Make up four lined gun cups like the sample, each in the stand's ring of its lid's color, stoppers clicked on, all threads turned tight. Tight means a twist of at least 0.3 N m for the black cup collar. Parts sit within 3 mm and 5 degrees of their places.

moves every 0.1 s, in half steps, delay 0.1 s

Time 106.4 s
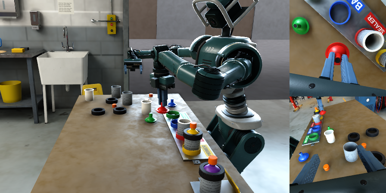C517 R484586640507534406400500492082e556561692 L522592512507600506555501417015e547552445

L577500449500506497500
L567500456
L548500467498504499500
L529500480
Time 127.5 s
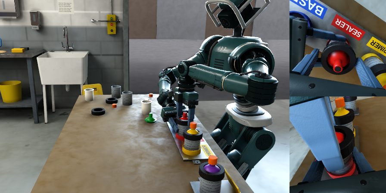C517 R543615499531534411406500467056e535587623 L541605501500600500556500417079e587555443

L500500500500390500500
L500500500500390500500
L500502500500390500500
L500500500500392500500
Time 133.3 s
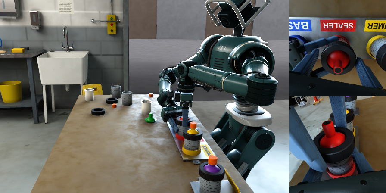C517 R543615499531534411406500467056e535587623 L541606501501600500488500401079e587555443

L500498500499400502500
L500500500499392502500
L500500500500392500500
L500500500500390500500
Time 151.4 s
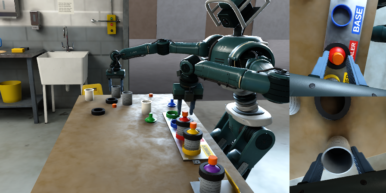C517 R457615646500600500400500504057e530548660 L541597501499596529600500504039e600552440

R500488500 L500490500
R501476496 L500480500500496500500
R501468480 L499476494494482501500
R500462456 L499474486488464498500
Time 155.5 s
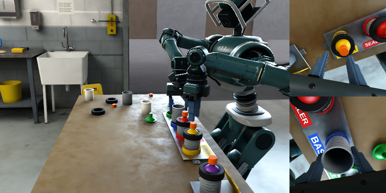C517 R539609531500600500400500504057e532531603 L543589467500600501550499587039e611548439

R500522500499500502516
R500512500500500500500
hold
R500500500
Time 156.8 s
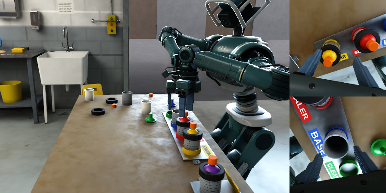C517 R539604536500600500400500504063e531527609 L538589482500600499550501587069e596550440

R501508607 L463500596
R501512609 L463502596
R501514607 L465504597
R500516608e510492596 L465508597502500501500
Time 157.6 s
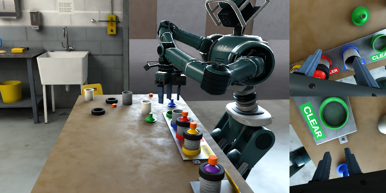C517 R539608583500600499400500504030e533522652 L521591526500600499550500587069e555552462

R499512590 L464526595
R499510564 L465528593
R500506538 L467528594
R500502518 L465530593
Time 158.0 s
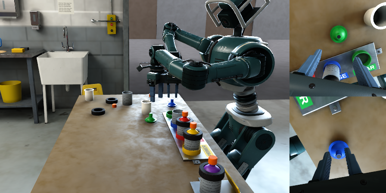C517 R540611603500600500400500504030e541525672 L513597547500600499550501587069e542553480

L464530592
L468528587
L472524575
L480516553
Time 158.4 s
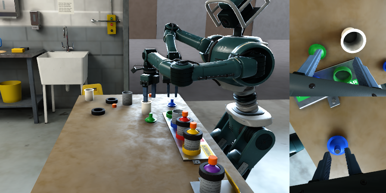C517 R540611605500600500400500504030e543525674 L505603567500600499550501587069e535555500

L488510531
L494504513
hold
hold
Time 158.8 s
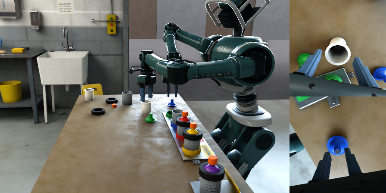C517 R540611605500600500400500504030e542525674 L502606575500600499550501587069e533556508

L498500499
L500502500501500498500
L500508500
L500514500
L498516499
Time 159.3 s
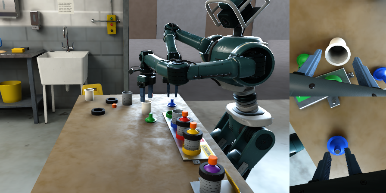C517 R540611605500600500400500504030e542525674 L502607575500600500550500587069e533557508

L498514499
L500510500
hold
hold
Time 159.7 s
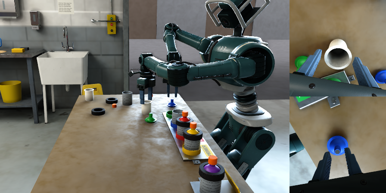C517 R540611605500600500400500504030e542525674 L502610575500600500550500587069e534558508

L500500500503500500497
L500500500503500500496
L500500500500500500497
hold
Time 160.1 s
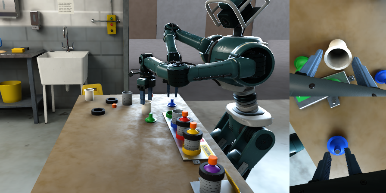C517 R540611605500600500400500504030e542525674 L502610575500600501550499587065e534559508

L500500500500500500497
hold
L500500500500500500497
hold
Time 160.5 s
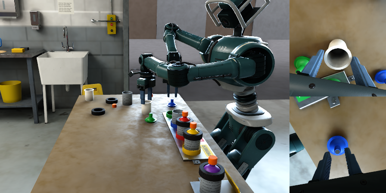C517 R540611605500600500400500504030e542525674 L502610575500600501550499587058e534559508

L500500500500500500497
hold
hold
hold
L500488500499500502500
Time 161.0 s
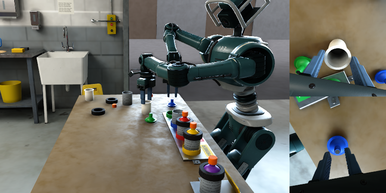C517 R540611605500600500400500504030e542525674 L502610575500600501550499587056e534559508

L503476497
L511462486
L521452471
L535446454
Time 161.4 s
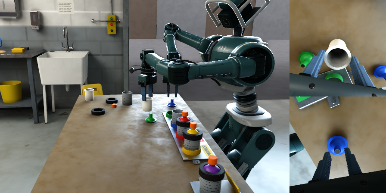C517 R540611605500600500400500504030e542525674 L504603573500600500550500587056e534556506

L548446438498500499500
L554452430
Re498500499 L557458427e528462422
L558466426e533460421
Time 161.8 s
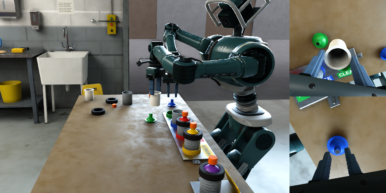C517 R540611605500600500400500504030e542525674 L514592560500600500550500587056e537551492

L562474424
L564482421498500499500
L562488424
L557494430
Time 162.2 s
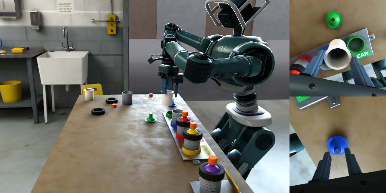C517 R540611605500600500400500504030e542525674 L530587541499600500550500587056e548546471

L550498438
L537500455
L521502474
L509500489
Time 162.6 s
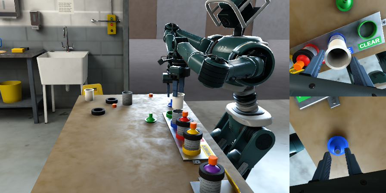C517 R540611605500600500400500504030e542525674 L538586531500600500550500587056e555547462

L503500497
hold
hold
R500514500 L499512502
R502526501499500502500 L499528504
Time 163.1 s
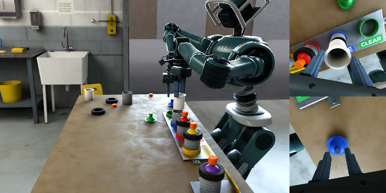C517 R540611605500600500400500504030e542525674 L538586531500600500550500587056e557547460

R500530503 L500540503
R500528503500500500497e492510494 L502550501
R502516501500500500496 L502554501
R500504500500500500497 L500552500
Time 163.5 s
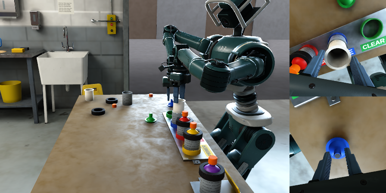C517 R540618605500600500400500504027e541528673 L538595531500600500550500587056e557551460

L500542500
R500500500500500500497 L500532500502500501513
L500518500
R500500500500500500497
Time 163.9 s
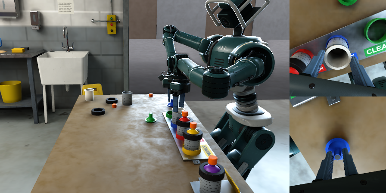C517 R540618605500600500400500504021e541528673 L538605531500600500550500587057e558556460

hold
R500500500500500500497
hold
R500500500500500500497
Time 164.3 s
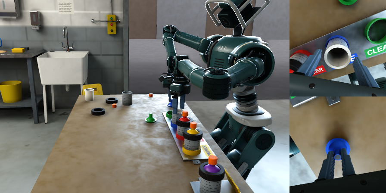C517 R540618605500600500400500504016e541528673 L538605531500600500550500587069e558556459

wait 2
R500488500500500500496 L500488500
R501474496 L501474493
R499462479500500500505 L501462470
R500454456 L505454443498500499500
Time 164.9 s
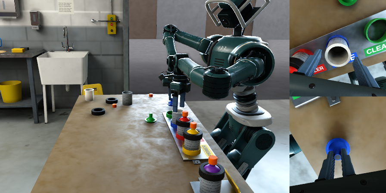C517 R540615605500600500400500504015e541527673 L538602531500600500550500587069e558555459

R499450432 L506452420e566470451
R500450415 L506456410e580476446
R500454408 L507458405e588484453
R499458403500500500500 L507462403
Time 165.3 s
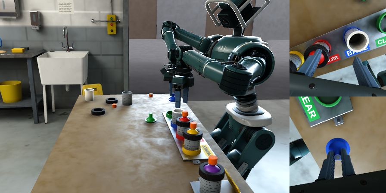C517 R540605591500600500400500504015e537521661 L540592515500600500550500587069e572549449

R500464399 L507474400
R500470399 L508488398
R499476396e496492404 L509500397
R499482396e501496403 L508508398
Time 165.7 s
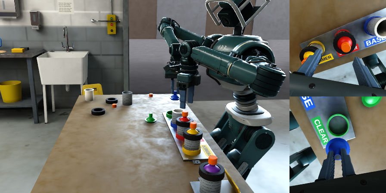C517 R540596566500600500400500505015e532516635 L542586490500600500550500587069e598548440

R498488395 L507510405498500499500
R498494395 L506508417
R499498403 L504508441
R498500413 L502504463
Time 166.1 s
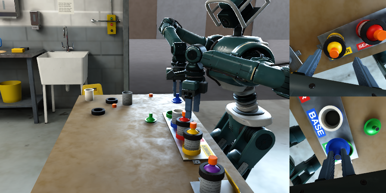C517 R539594546500600500400500505015e533518618 L543588472500600500550500587069e608549439

R498500439 L500502484
R498500465 L500500497
R500500484
hold
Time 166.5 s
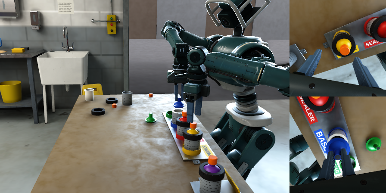C517 R539594531500600500400500505015e535521605 L544589467500600500550500587069e611548439

hold
hold
R497512500501500498500
R496524502
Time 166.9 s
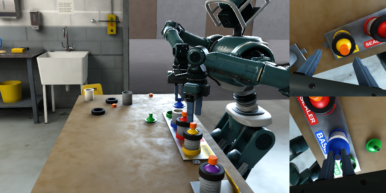C517 R539594531500600500400500505015e535521605 L544588467500600500550500587069e611548439

R499530502
R500528500500500500515
R500518500
hold
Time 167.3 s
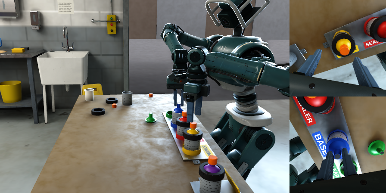C517 R539600531500600500400500504024e534524604 L544588467500600500550500587069e611548439

hold
R500500500
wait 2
R500486500 L490504510502500501516
R500474503500502500500 L478506524502500504500
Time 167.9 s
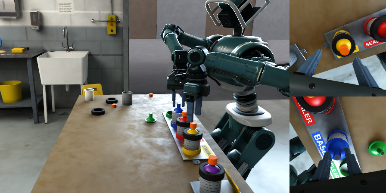C517 R539600531500600501400500504030e534524604 L543589467500600500550500587069e610548439

R498468522500508500500 L460512542504500508500
R497468544500516500500 L444516560505500509500
R495476573500518500500 L431518573507500511500e427504508
R493486595500516500500 L424520577509500515500e424502511
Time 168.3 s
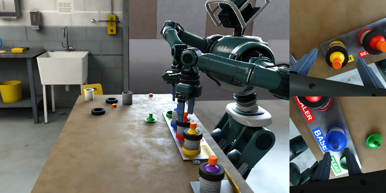C517 R539594536500600500401500511030e534520609 L535591475495600502550500587085e602550439

R493492607500516500500 L422520581509500515500e425508516
R493496610500516500500e504478606 L422520581509500515500e420510522
R491498609500516500500 L422520581509500515500
R494498609501518498500 L424520580509500515500
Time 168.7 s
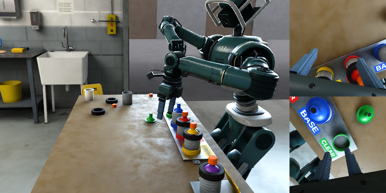C517 R537592558500600499403500523030e533514631 L518595493485599508550500587085e584551443

R493498610501518498500 L423520582509500515500
R491498609500518500500 L422520581509500515500
R491498609502518501500e541500605 L422520581509500515500
R494498609503518500500e549504602 L423520579509498515500
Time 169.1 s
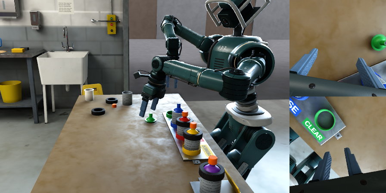C517 R535591583500600499407500536030e538514656 L501600511475596514550500587085e568555452

R494496609501518498500e556516602 L423520579509500515500
R491496609501518498500e563526603 L423520579509500515500
R491498609502518501500e569532595 L423518579509500515500
R493498607502518501500e577538589 L423518579509500515500
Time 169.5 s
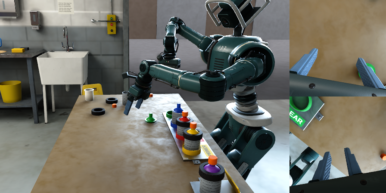C517 R533590610500600499414500551030e555519685 L481605531464591521549500587085e551560468

R493498607501518498500e581544578 L423518579509500515500
R491498609501518498500 L423520579507500513500
R491498609502518501500 L421518578507498513500
R491498609502518501500 L421518578509498515500
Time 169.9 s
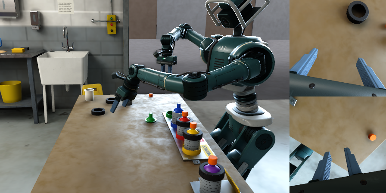C517 R532590634500600499422501562030e574532701 L464609548455586526550500587085e541564485

R490496610503518500500 L421520578507500516500
R488496609503518500500 L424520575507500516500
R491496603503518500500 L429518571507500513500
R491496593501516498500 L435514563506500512500
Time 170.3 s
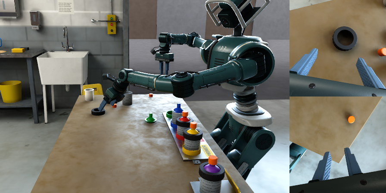C517 R531589655500600499430500571030e586543706 L449613564447580530549500587085e536567501

R493498566501512498500 L452510546505500509500
R494498542 L470508527505500507500
R498498519502502501500 L485504509
hold
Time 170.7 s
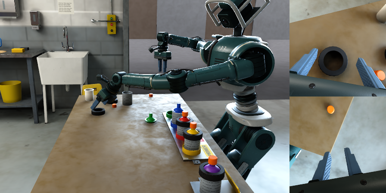C517 R529589670500600499437501577030e593549708 L439615575442575533550499587085e535568519

hold
hold
R499500502 L498510493
L497522487499500502500
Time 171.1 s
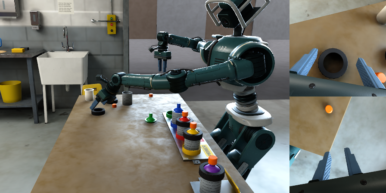C517 R529589671500600499437500578030e594550708 L438616574442574533550500587085e535568520

R500500500 L499528492
L499526494
L500516500
hold
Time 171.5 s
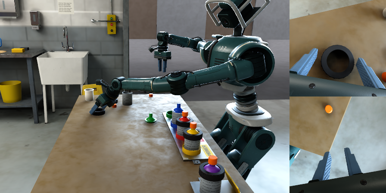C517 R529589671500600499437500578030e594550708 L438621573441574533550501587085e536570520

L500500500
L501500498500500500460
L500500500500500500460
L500500500500500500460
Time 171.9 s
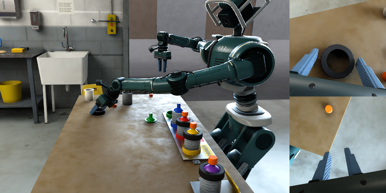C517 R529589671500600499437500578030e594550708 L438621573441574533550500587078e536570521

L500500500500500500460
L500500500500500500490
L500500500500500500490
L500500500500500500490
L500500500
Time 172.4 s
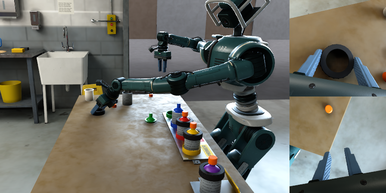C517 R529589671500600499437500578030e594550708 L438621573441574533550500587068e536570521

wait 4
R500502487499498502540 L500488500
R500506472498494506540 L503474500500502497500
R499510448491486511540 L519462492500512497500
R500514428486480514540 L542454483500520500500
